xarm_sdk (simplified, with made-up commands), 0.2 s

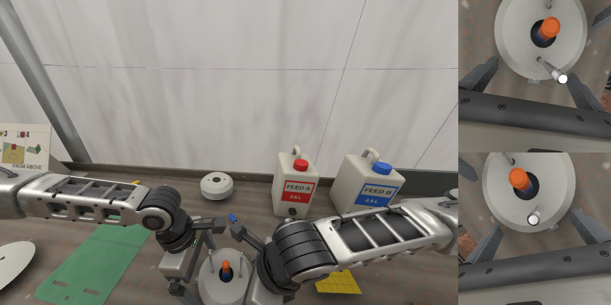R 281 -28 39, 11 28 -95, 93 -37 0, 110. L 309 78 40, -4 -30 -95, -99 13 0, 110. Base. Camera 131 6 458, 87 5 -48, 6 -100 0
right.set_servo_cartesian([281.0, -27.7, 39.5, -179.9, -17.8, 68.2])
right.set_gripper_position(849)
left.set_servo_cartesian([309.0, 78.0, 40.2, -179.8, -17.7, -97.4])
left.set_gripper_position(847)
base.move(0.0, 0.0, 0.0)

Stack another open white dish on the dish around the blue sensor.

right.set_servo_cartesian([281.2, -27.6, 80.5, -180.0, -17.8, 68.2])
right.set_gripper_position(850)
left.set_servo_cartesian([309.0, 77.9, 80.0, -179.7, -17.7, -97.4])
left.set_gripper_position(850)
base.move(-0.1, 0.0, 0.0)
